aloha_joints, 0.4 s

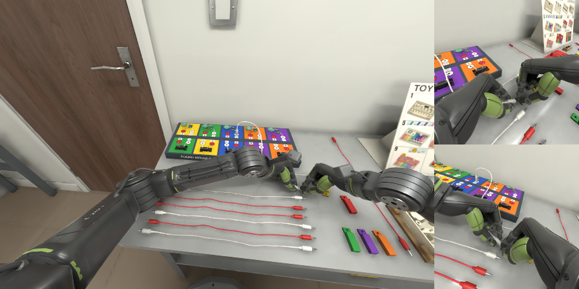R joints 61 81 -71 130 60 -47 67, 420 -238 20, 1 39 -92, 100 -3 0, 0, tips 15 37 123, 19 48 125, 6 44 68, -10 41 61, -22 40 55. L joints 59 6 -71 94 44 -56 75, 432 -208 14, -25 -59 -76, -93 36 3, 1, tips 15 -35 125, 16 -58 126, 6 -43 74, -10 -40 66, -21 -39 60. Torso joints 240. Base. Head 6 42. Camera 104 6 466, 74 8 -67, 10 -100 0
[1.031, 0.103, -1.244, 1.644, 0.766, -0.984, 1.315, 0.01, 0.015, -0.035, 0.125, 0.016, -0.058, 0.126, 0.006, -0.043, 0.074, -0.010, -0.040, 0.066, -0.021, -0.039, 0.060, 1.063, 1.409, -1.234, 2.261, 1.043, -0.820, 1.161, 0.00, 0.015, 0.037, 0.123, 0.019, 0.048, 0.125, 0.006, 0.044, 0.068, -0.010, 0.041, 0.061, -0.022, 0.040, 0.055, 0.240, 0.000, 0.000, 0.000, 0.100, 0.733]

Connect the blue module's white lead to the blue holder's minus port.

[1.030, 0.101, -1.245, 1.642, 0.766, -0.984, 1.315, 0.00, 0.016, -0.053, 0.120, 0.018, -0.044, 0.121, 0.006, -0.043, 0.071, -0.010, -0.040, 0.062, -0.020, -0.039, 0.056, 1.062, 1.407, -1.236, 2.260, 1.042, -0.821, 1.161, 0.00, 0.015, 0.041, 0.122, 0.018, 0.051, 0.125, 0.006, 0.044, 0.069, -0.011, 0.041, 0.060, -0.021, 0.040, 0.055, 0.240, 0.000, 0.000, 0.000, 0.100, 0.733]
